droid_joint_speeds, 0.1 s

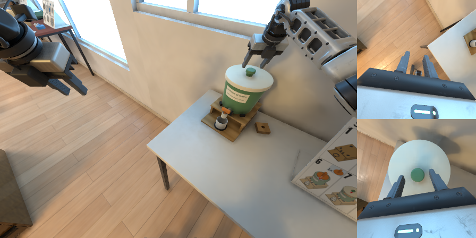R joints 80 29 -55 48 -123 85 16, 668 -314 301, 35 -2 -93, -7 -100 0, 64. L joints 87 68 -65 125 -95 98 55, 406 269 367, 34 0 -94, 1 -100 0, 35. Torso joints 471. Base. Head 0 49. Camera 118 0 581, 66 0 -75, 0 -100 0

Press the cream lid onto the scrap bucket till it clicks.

[-0.05, 0.44, 0.09, 1.05, 0.15, 0.50, 0.43, 0.42, 0.00, 0.00, 0.00, 0.01, 0.00, 0.00, 0.00, 0.68, 0.000, 0.000, 0.000, 0.00, 0.00, 0.00]
